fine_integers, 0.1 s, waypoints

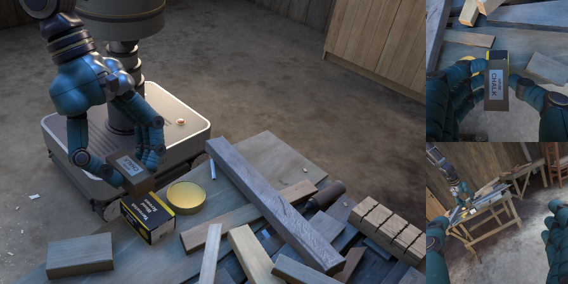R 611 -8 241, 26 96 -7, 87 -27 -41, 202, tips 0 -119 232, 37 116 235, 0 116 235, -37 116 235. L 469 783 148, -9 53 -85, 99 0 -10, 45, tips 0 37 231, 37 -31 233, 0 -37 234, -37 -35 234. Camera 777 1306 699, -56 -54 -62, -73 68 8
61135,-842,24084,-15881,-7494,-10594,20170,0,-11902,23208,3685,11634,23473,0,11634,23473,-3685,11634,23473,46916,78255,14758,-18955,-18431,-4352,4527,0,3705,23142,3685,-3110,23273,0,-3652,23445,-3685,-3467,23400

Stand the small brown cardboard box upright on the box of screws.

61211,-846,24089,-15873,-7492,-10607,20170,0,-11900,23209,3685,11633,23474,0,11633,23473,-3685,11633,23473,46900,78973,14758,-19002,-18326,-4443,3102,0,3013,22930,3685,-3032,23251,0,-3067,23275,-3685,-3097,23307
